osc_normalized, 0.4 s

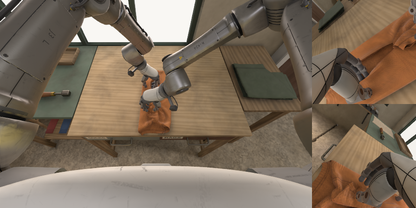R 445 27 861, 1 -1 -100, 16 99 0, 22, tips 15 31 134, 25 70 136, 6 70 135, -12 70 131. L 618 41 822, 0 18 -98, 1 98 18, 24, tips 15 -30 134, 25 -71 135, 6 -71 136, -12 -71 131. Base. Head 0 59. Camera 125 1 1445, 51 0 -86, 0 -100 0

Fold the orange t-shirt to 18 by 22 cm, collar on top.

[-0.111, -0.214, 0.137, 0.002, -0.003, -0.120, 0.57, 0.000, 0.000, 0.000, 0.000, 0.000, 0.000, 0.000, 0.000, 0.000, 0.000, 0.000, 0.000, 0.000, -0.002, 0.000, 0.000, 0.000, 0.000, 0.53, 0.000, 0.000, 0.000, 0.000, 0.000, 0.000, 0.000, 0.000, 0.000, 0.000, 0.000, 0.000, 0.000, 0.000, 0.000, 0.000, 0.000]
